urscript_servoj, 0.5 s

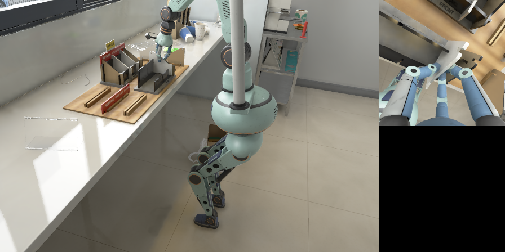R joints 11 3 125 8 32 71, 388 -67 972, 20 1 -98, 2 -100 0, 0, tips 0 -11 145, 4 4 145, -5 4 146. Torso joints 242. Base. Camera -255 1450 1544, 25 -82 -52, -95 -32 5
servoj([0.1974, 0.0438, 2.1828, 0.1456, 0.5622, 1.2433])
rq_move(255)
set_thumb([0.000, -0.011, 0.145])
set_index([0.004, 0.004, 0.145])
set_middle([-0.005, 0.004, 0.146])
set_torso([0.242])
set_base([0.000, 0.000, 0.0000])

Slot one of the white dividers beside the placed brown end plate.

servoj([0.2042, 0.0595, 2.2287, 0.2002, 0.4622, 1.1839])
rq_move(189)
set_thumb([0.000, 0.016, 0.126])
set_index([-0.028, -0.016, 0.113])
set_middle([0.027, -0.015, 0.113])
